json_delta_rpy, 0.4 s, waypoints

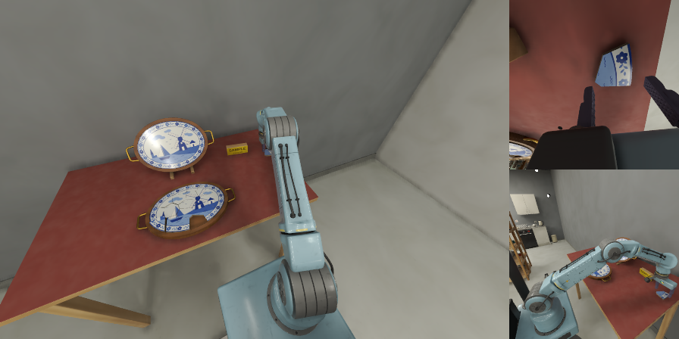R 696 -202 43, 0 0 -100, -5 -100 0, 66. Base. Camera 15 152 626, 66 -29 -69, -40 -92 0

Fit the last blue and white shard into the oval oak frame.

{"arm": {"position": {"x": 0.7, "y": -0.2, "z": -21.7}, "rotation": {"roll": -0.2, "pitch": 0.1, "yaw": 0.0}}}
